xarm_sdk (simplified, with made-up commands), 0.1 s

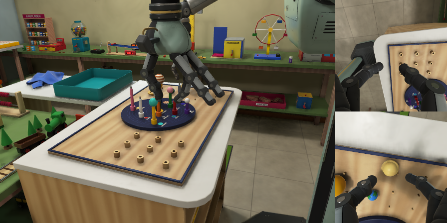R 517 -398 71, -3 0 -100, -99 -10 3, 50, tips 0 -35 145, 23 103 129, 0 33 146, -23 100 131. L 407 360 252, 0 0 -100, 96 -28 0, 27, tips 0 23 145, 23 -103 129, 0 -22 146, -23 -103 129. Base. Camera 276 857 435, 24 -89 -40, -97 -25 -3
right.set_servo_cartesian([517.0, -397.7, 70.9, 178.3, 0.3, -84.2])
right.set_gripper_position(340)
right.move_thumb(0.0, -34.8, 144.9)
right.move_index(23.0, 102.8, 128.9)
right.move_middle(0.0, 33.3, 146.3)
right.move_ring(-23.0, 100.5, 131.1)
left.set_servo_cartesian([406.8, 359.5, 252.4, -179.9, 0.0, 73.5])
left.set_gripper_position(184)
left.move_thumb(0.0, 23.3, 144.6)
left.move_index(23.0, -102.6, 129.3)
left.move_middle(0.0, -21.7, 146.4)
left.move_ring(-23.0, -102.7, 129.0)
base.move(0.0, 0.0, 0.0)

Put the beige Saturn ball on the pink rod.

right.set_servo_cartesian([517.0, -398.1, 59.1, 178.3, 0.3, -84.2])
right.move_thumb(0.0, -34.9, 145.0)
right.move_index(23.0, 102.9, 128.8)
right.move_ring(-23.0, 102.8, 128.9)
left.set_servo_cartesian([406.6, 359.3, 252.6, -179.9, 0.0, 73.5])
left.set_gripper_position(189)
left.move_thumb(0.0, 23.2, 144.4)
left.move_index(23.0, -102.7, 129.0)
left.move_middle(0.0, -22.0, 146.4)
left.move_ring(-23.0, -102.6, 129.1)
base.move(-0.1, -0.1, 0.0)
